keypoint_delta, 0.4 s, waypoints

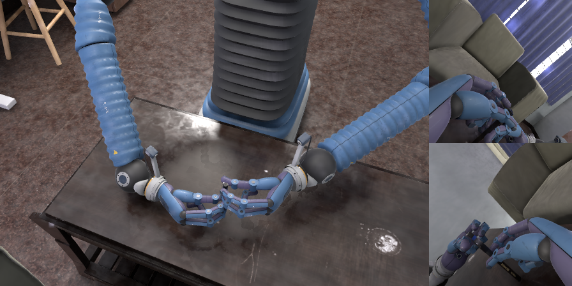R 20 729 431, 99 4 12, 12 3 -99, 7, tips 15 31 144, 25 53 143, 7 53 142, -9 36 58. L 30 671 429, -99 -4 11, 11 -1 99, 22, tips 14 -23 144, 24 -60 143, 6 -59 142, -9 -32 70. Camera 807, 0 77 64, 100 0 0

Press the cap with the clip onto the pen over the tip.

R500501500501499493499499507t500511500i498494498m499493496r500499500 L500503500500501495501501504t500500500m500500500r500500499
